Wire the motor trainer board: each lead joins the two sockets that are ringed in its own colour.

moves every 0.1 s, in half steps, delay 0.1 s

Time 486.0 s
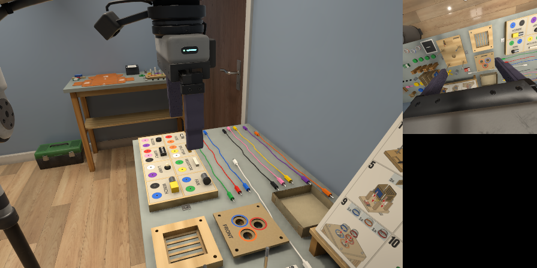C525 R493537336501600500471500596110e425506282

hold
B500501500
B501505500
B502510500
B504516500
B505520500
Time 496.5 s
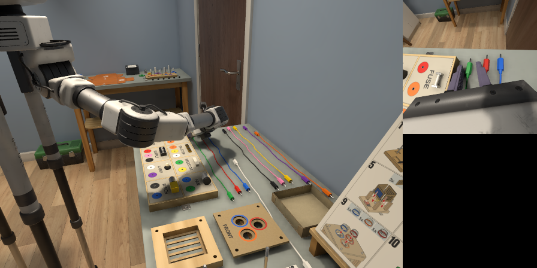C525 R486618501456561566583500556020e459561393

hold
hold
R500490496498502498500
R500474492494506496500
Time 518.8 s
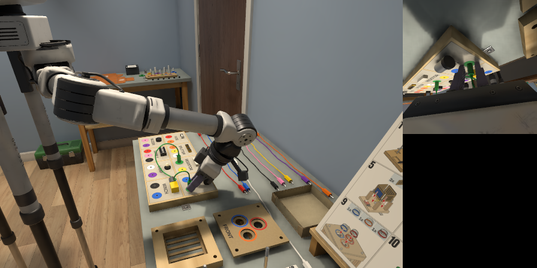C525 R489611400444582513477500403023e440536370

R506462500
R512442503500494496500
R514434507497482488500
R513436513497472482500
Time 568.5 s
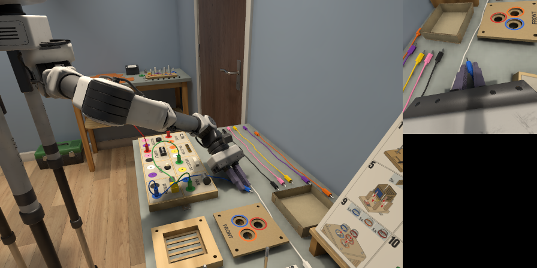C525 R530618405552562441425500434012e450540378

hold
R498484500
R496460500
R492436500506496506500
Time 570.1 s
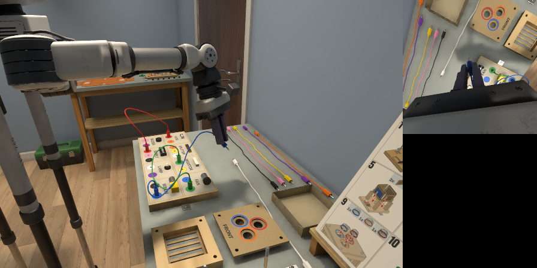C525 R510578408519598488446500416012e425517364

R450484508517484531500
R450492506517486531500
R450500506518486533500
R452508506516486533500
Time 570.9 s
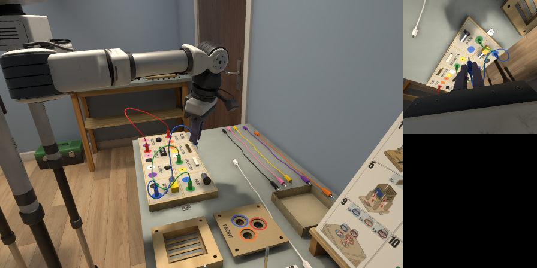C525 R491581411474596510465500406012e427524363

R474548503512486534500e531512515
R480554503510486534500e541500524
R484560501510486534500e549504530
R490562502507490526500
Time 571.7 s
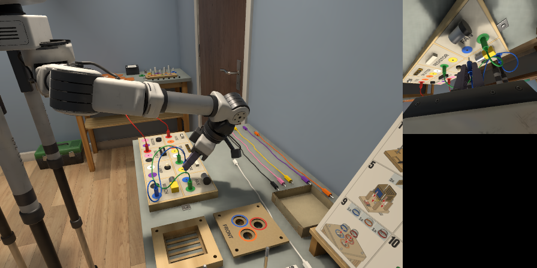C525 R486603412443581513477500403012e439532369

R500512500
hold
hold
hold
R500504500
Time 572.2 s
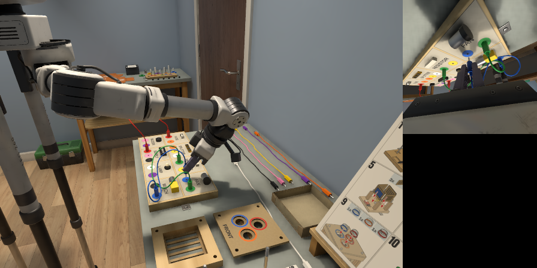C525 R486604412444581513477500403012e439533369

R500508500
R500512500
R500512500
R500512500
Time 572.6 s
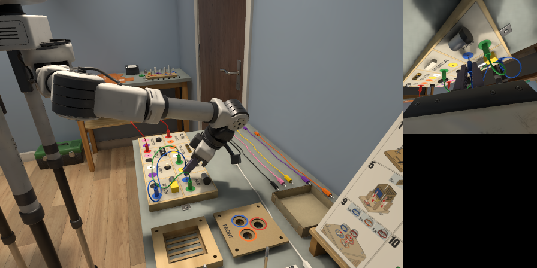C525 R486606411444582513477500403012e439534369

R500512502
R500512502
R500514500
R500514500
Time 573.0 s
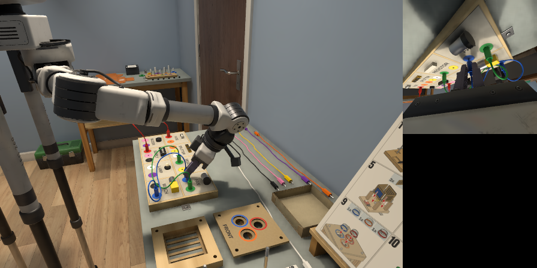C525 R486608412443581513477500403012e440535370

R500516500
R500516500
R500520500
R498524500
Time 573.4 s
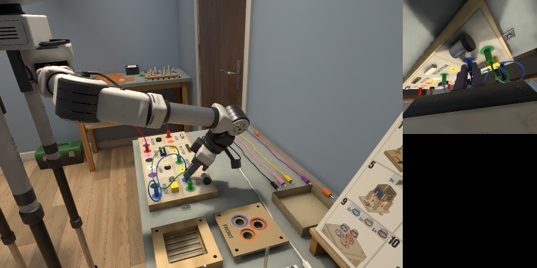C525 R486609412443581513477500403012e441536370

R498526500
R498524500
R500528500
R500500500500500500500
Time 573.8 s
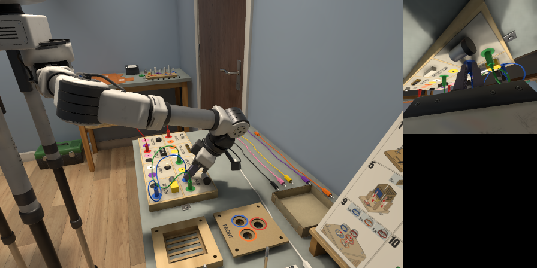C525 R486611412443581513477500403012e441537370

R500498500500500498500
R500496500
hold
hold
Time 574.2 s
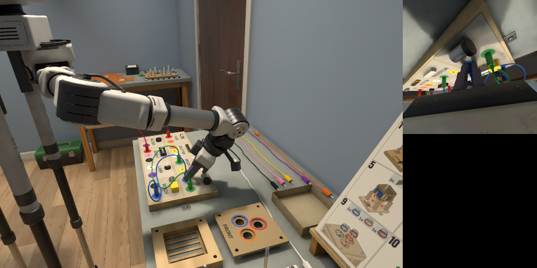C525 R486611412443581513477500403012e440537370

hold
R500498500500500498500
R500500500
hold
hold
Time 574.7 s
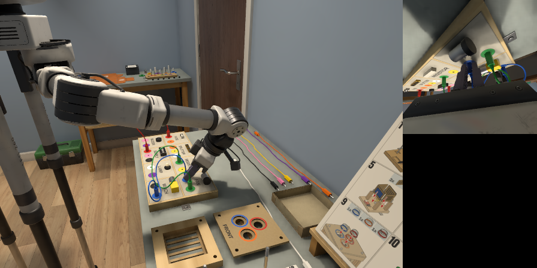C525 R486611412444582513477500403012e440537370

R500500500500500500511
hold
hold
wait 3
R502488500
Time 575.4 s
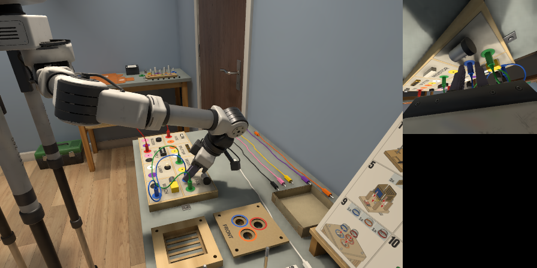C525 R486611412444582513477500403023e440537370

R508466498
R516444493498504496500
R521428487495512486500
R525428481493518478500
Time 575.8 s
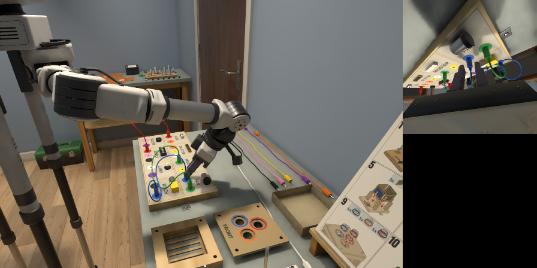C525 R488603411446583513476500403023e438530369

R529438477493520472500
R533450472491522472500
R537458468489522470500
R540468460487522471500
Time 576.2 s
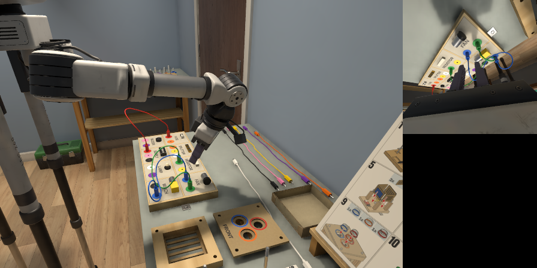C525 R494591406465593514461500408023e431521366

R544476456487522473500
R550486450487522473500
R553494443485522473500
R557504439483522475500
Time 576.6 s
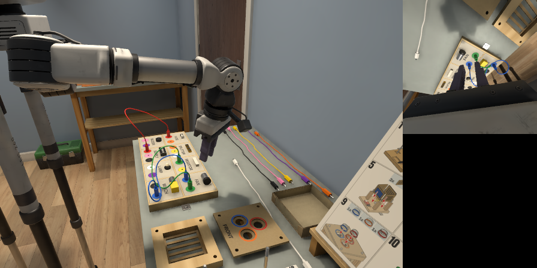C525 R504586396486599509447500415023e426516365

R559512435481522475500
R561518433479522475500
R563522429479522475500
R565528429479522477500
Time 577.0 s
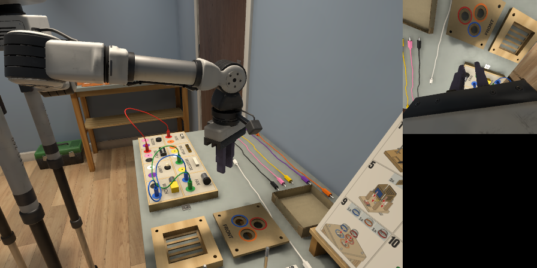C525 R516588382504600496434500425023e427516365

R567534427477522477500
R565538429477522479500
R563540429475522479500
R561540431473522479500
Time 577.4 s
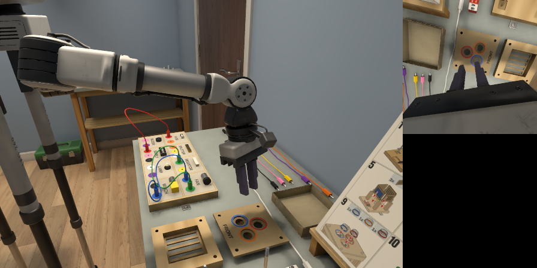C525 R529595367517596479423500436023e433520368

R559540435473522481500
R555538439473522483500
R551536444471522483500
R546536448471522483500
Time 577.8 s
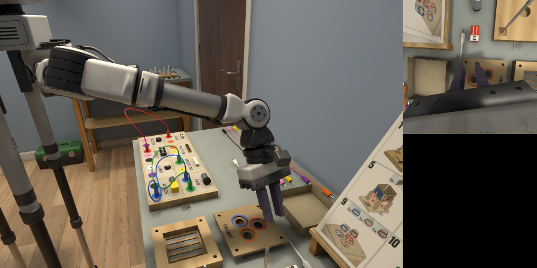C525 R541603354524588459414500449023e443526373

R542532454471522485500
R534530460469522487500
R529526469469522487500
R521522477471520489500
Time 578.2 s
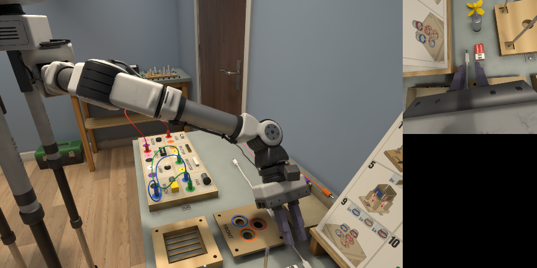C525 R549609344524575438407500464023e452534381

R513516487476516491500
R508512492480512495500
R506512496486508497500
R504510496492506498500
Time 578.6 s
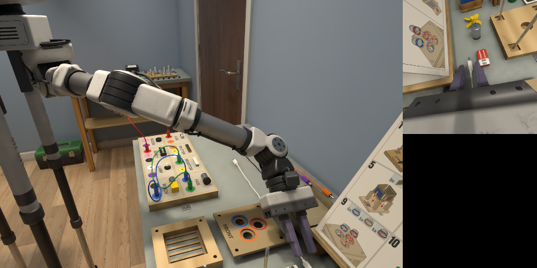C525 R552612341520563425403500474023e458540388

R502510500e498526500
hold
hold
hold
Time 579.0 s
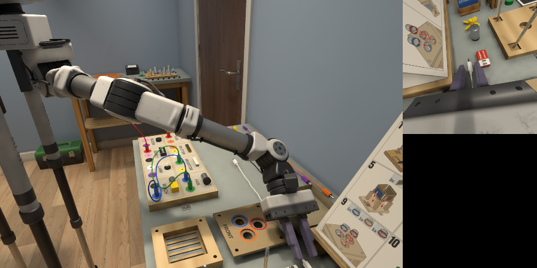C525 R552613341519561423403501476022e458543387

hold
R504504502502496502500
R508508500502490502500
R500500500500502500500
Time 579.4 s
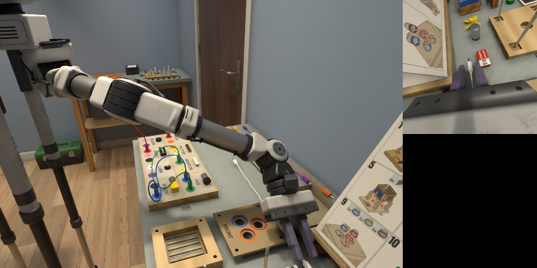C525 R552614340521562424404501473022e457543386

R500500502
R500500504
hold
hold
hold
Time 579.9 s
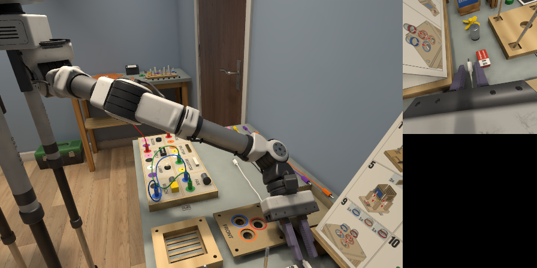C525 R552613340519561423403501476022e458543387

R504502500502488504500
R506502498502474504500
R508510496500468502500
R506516494500472500500
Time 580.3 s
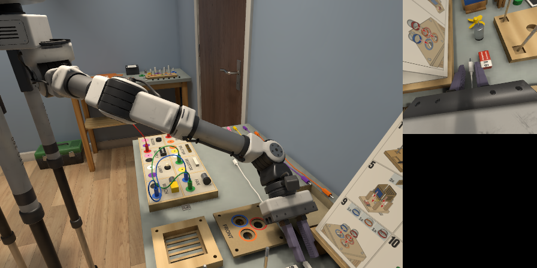C525 R553614340529562427407500463023e454541383

R504512494500484502500
hold
R500500500500498500500
hold
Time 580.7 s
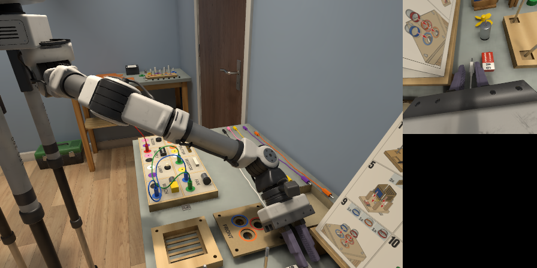C525 R554616339534562429410499456023e452541381

hold
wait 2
R502502500
R502506498
R502510496
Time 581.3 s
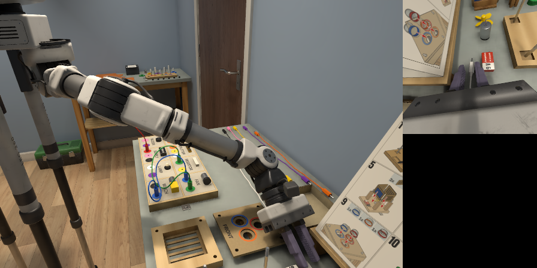C525 R554616339534562429410499456023e452541381

R502512494
R502512496
R500512500
R500500500
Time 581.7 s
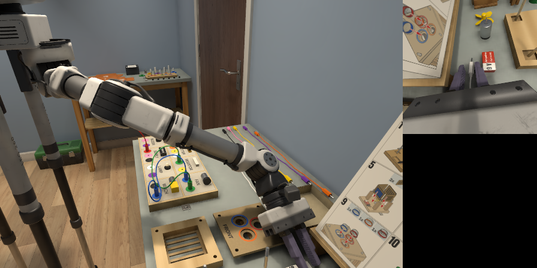C525 R554617338534561429410499456023e453543381

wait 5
R500500500500500500477
hold
hold
hold
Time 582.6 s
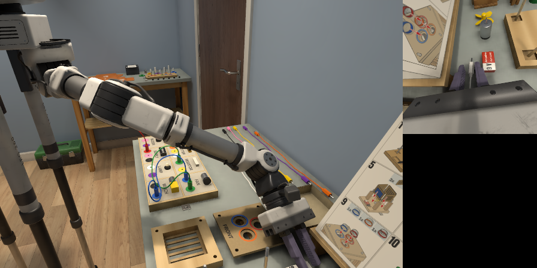C525 R554617338534562429410499456023e453543381

hold
hold
R500498500502500500500
R494484504504496502500
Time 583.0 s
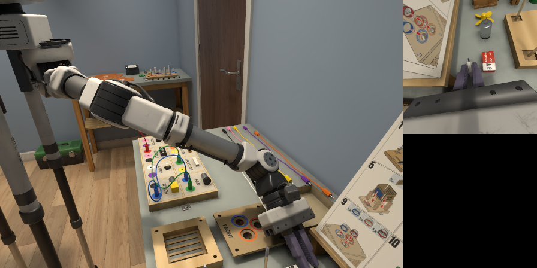C525 R554617338534562429410499456012e453543381

R488470509508492504500
R483462515514484509500
R477464521521476513500
R469462527523472515500
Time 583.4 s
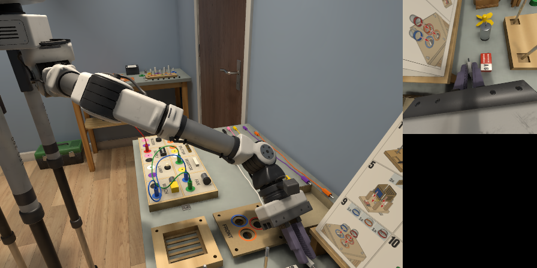C525 R551611341537568437414499448012e446534375

R462462534523472515500
R456460542523472517500
R450462546523472519500
R442460553521472519500
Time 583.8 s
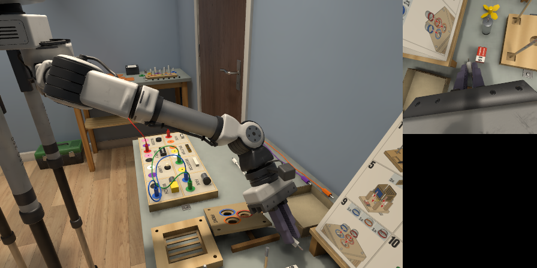C525 R543603348540581457427500432012e434524367

R437460557519472521500
R431460563517472521500
R427460567517472523500
R423462570517472523500
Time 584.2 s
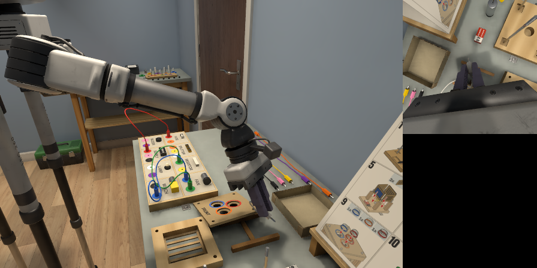C525 R530595360535590474442499419012e423515363

R421462572515472523500
R417466576513474523500e457486488
R417466576513474525500e461500486
R417470576511474526500e467498489
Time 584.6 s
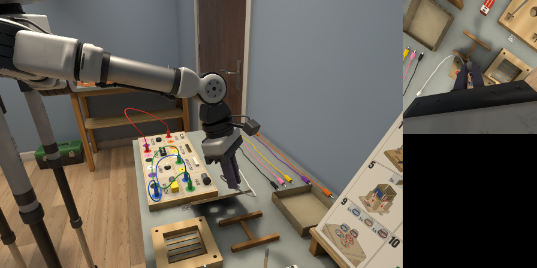C525 R513588376523597489459500409012e413511361

R417472576511472526500e476504491
R417476576509472526500e482512491
R413482576507472530500e490508494
R417484576505472528500
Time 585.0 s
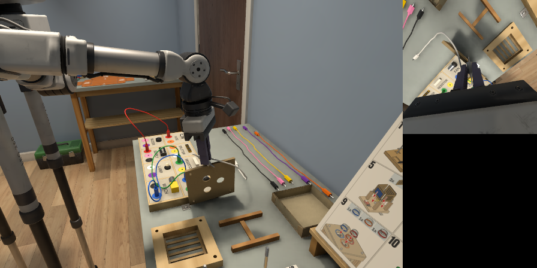C525 R496582391508600498478500403010e409512359

R419486576505472528500
R421490572503472528500e513472513
R425494570501472530500e521470517
R429500565499472528500
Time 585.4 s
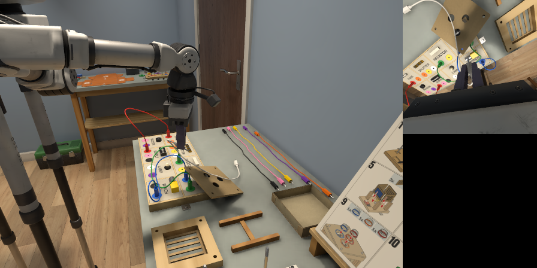C525 R480580406489599500498500400011e410507362

R435506561499472528500
R440510555497472528500
R446516551495472528500
R452522544495472526500
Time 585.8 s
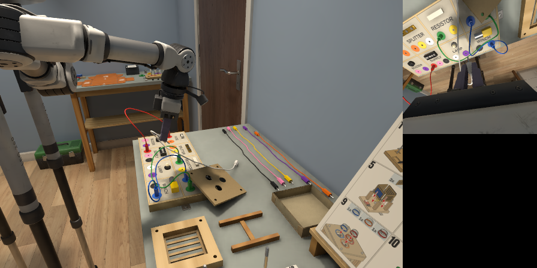C525 R466581418470595495518500402010e419506365

R458526540495472524500
R464532534493472524500
R469536527489472525500
R475542523489472525500
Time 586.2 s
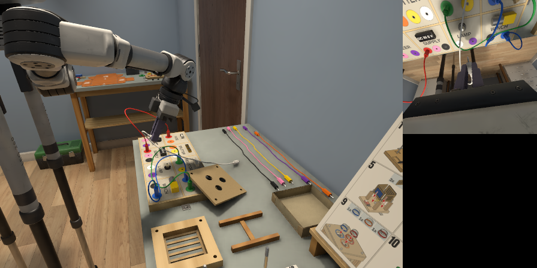C525 R458587426455588482537501407010e432509371

R481546519489474523500
R487552513491480516500
R490556508494488508500
R494546504498494504500
